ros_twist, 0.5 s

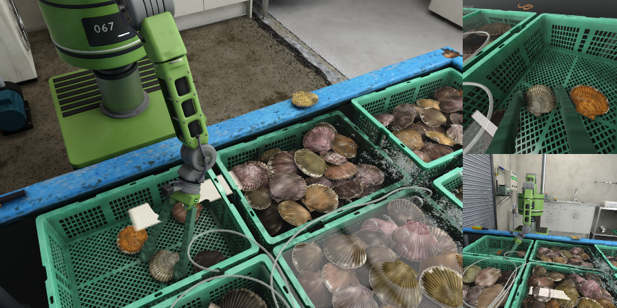R 770 -94 280, 39 -55 -74, -82 -58 0, 88. Camera 1275 -131 1222, -61 30 -73, 45 90 0

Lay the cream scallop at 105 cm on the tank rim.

twist: {linear: {x: 0.000, y: -0.002, z: 0.010}, angular: {x: 0.00, y: 0.00, z: 0.00}}
gripper: {position: 0.085}
